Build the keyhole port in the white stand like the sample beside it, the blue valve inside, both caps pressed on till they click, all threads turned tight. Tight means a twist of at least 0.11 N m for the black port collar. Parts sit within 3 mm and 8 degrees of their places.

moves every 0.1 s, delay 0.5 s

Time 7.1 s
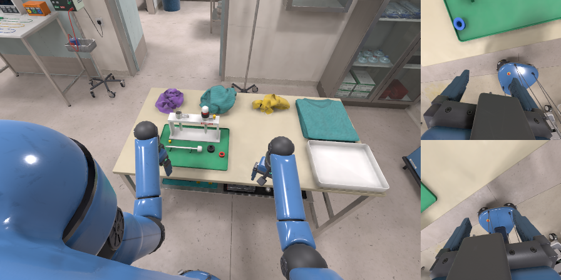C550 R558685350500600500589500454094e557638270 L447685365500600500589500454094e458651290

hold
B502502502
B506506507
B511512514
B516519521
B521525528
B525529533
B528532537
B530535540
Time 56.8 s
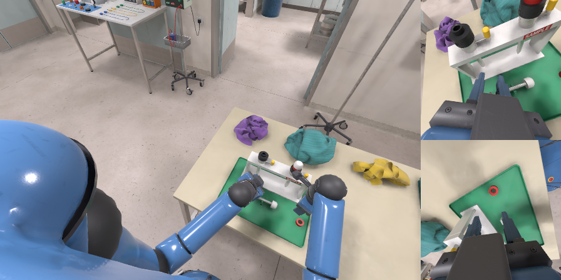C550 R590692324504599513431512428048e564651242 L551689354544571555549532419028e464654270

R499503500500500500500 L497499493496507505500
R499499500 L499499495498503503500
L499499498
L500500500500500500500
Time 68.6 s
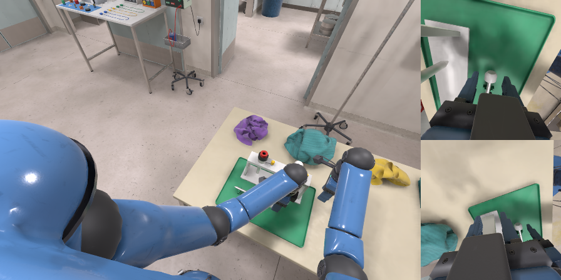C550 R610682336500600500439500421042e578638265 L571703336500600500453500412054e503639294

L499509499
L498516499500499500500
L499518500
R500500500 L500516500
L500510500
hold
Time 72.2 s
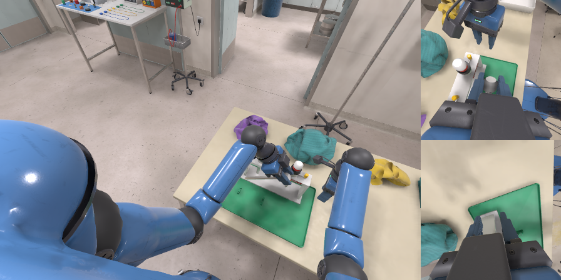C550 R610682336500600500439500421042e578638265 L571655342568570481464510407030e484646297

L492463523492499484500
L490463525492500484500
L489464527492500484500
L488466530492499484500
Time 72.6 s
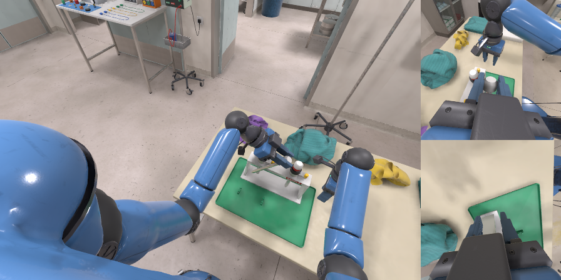C550 R610682336500600500439500421042e578638265 L568639350584549474467507406030e482644304

L488474529493499487500
L490485524495500490500
L494497516497500493500
L498508507
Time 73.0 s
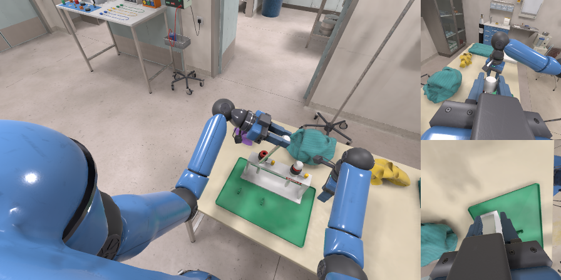C550 R610682336500600500439500421042e578638265 L564623361593523470469504405030e480640312

L499511501499500499500
hold
hold
L500499500
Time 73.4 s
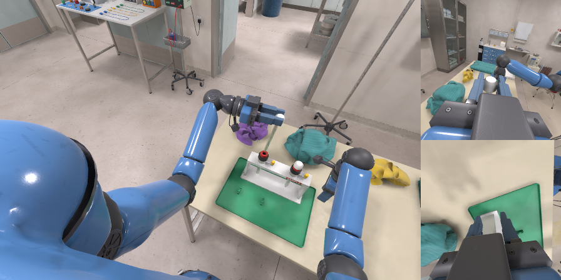C550 R610682336500600500439500421042e578638265 L560614372595502470470500405030e478637318

hold
L500503499
L499509499
L499514499500500499500
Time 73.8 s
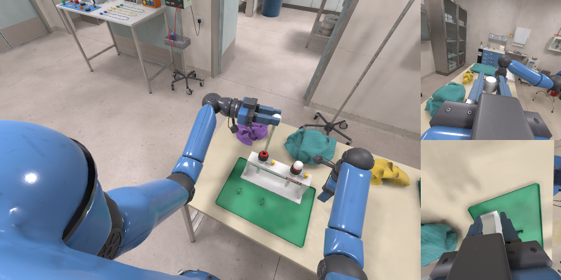C550 R610682336500600500439500421042e578638265 L559617373595500470470500405030e478637318

L499516499
L500519499
L500523499
L500529499
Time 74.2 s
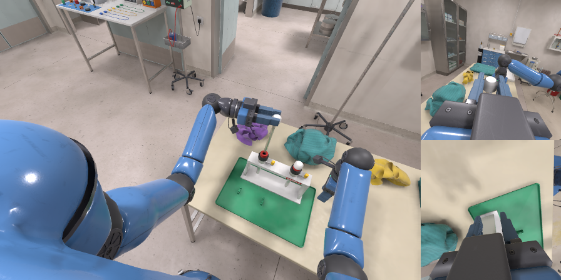C550 R610682336500600500439500421042e578638265 L559619373595500470470500405030e478637317

L500535500
L500539500
L500541500
L500540500
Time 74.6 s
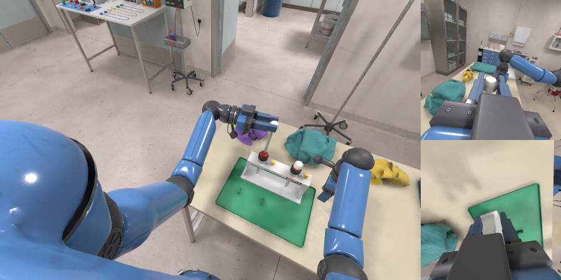C550 R610682336500600500439500421042e578638265 L559628373595499470470500405030e477639316

L500539500
L499534499
L499525499500499501500
L500517500
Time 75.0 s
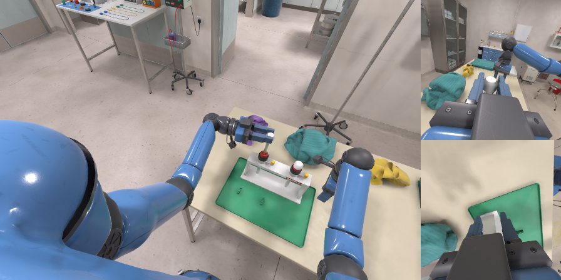C550 R610682336500600500439500421042e578638265 L559645373595499470470500405030e477639315

L500512500
L500507499
hold
L500500500
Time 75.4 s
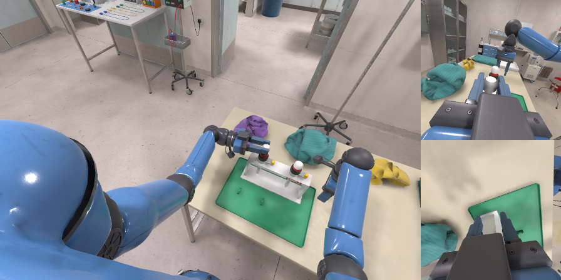C550 R610682336500600500439500421042e578638265 L559660373595499470470500405030e478637318

hold
hold
L500499500500500500530
hold
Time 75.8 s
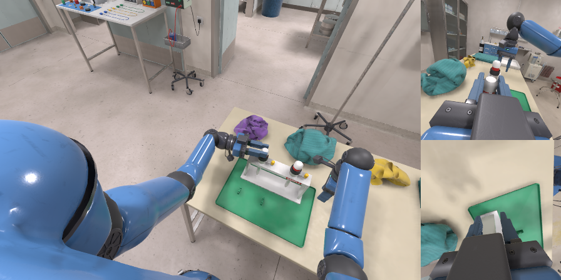C550 R610682336500600500439500421042e578638265 L559663373595500470470500405030e478636319

hold
hold
L499500499
hold
L495500501
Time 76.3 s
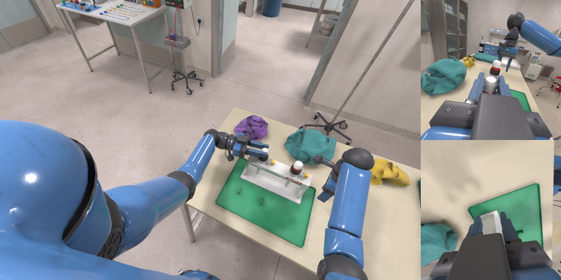C550 R610682336500600500439500421042e578638265 L559663373595500470470500405030e479636319

L487499505
L479498507
L473496508
L469494509
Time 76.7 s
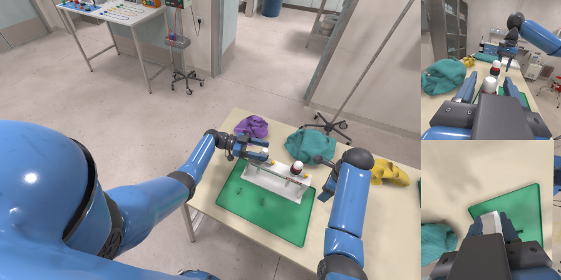C550 R610682336500600500439500421042e578638265 L559663373595500470470500405060e478636319

L466493511
L470494510
L478495507
L487497504
